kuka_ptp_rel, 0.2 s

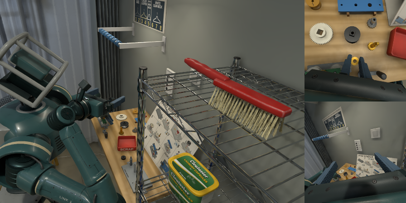R joints 75 31 -9 142 -106 88 41, 325 -84 500, 63 77 -7, 77 -63 0, 110. L joints -39 53 38 134 -123 79 15, 331 411 58, 45 -1 -89, -4 -100 -1, 22. Torso joints 401. Base. Camera 332 -787 850, 19 86 -47, 98 -19 5

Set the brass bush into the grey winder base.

R: PTP_REL {A1 -0.22, A2 0.04, A3 0.06, A4 0.07, A5 -0.03, A6 -0.07, A7 -0.08}
L: PTP_REL {A1 6.03, A2 -0.61, A3 -5.14, A4 1.92, A5 -1.89, A6 3.91, A7 2.62}
L: GRIP(0.0)
